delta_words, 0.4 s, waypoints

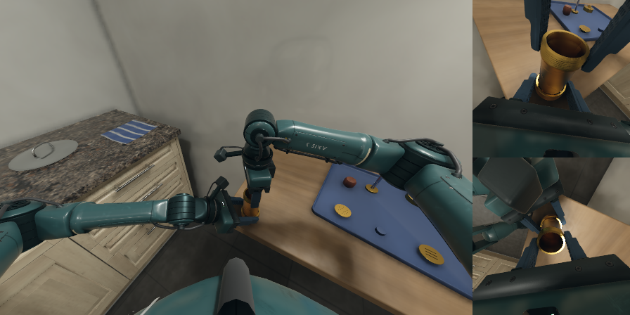R 46 361 279, -1 100 -1, -10 1 99, 50. L 40 434 277, 81 50 31, 36 0 -93, 57. Base. Camera 454, 0 63 78, 100 0 0

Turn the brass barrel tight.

R left 1 away 1 cw 7 open 15 L right 1 near 1 tipaway 0 close 10 B500500500
